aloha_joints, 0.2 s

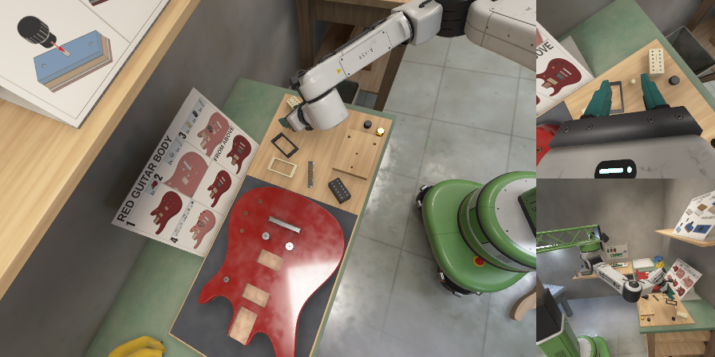R joints 78 75 -98 101 -147 78 83, 819 -316 983, 39 -53 -75, -80 -60 0, 52. Torso joints 528. Base. Camera 804 160 1678, 13 -37 -92, -98 8 -18
[1.361, 1.316, -1.704, 1.756, -2.565, 1.367, 1.454, 0.55, 0.528, 0.000, 0.000, 0.000]

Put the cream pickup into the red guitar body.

[1.426, 1.317, -1.698, 1.665, -2.562, 1.297, 1.412, 0.55, 0.528, 0.000, 0.000, 0.000]
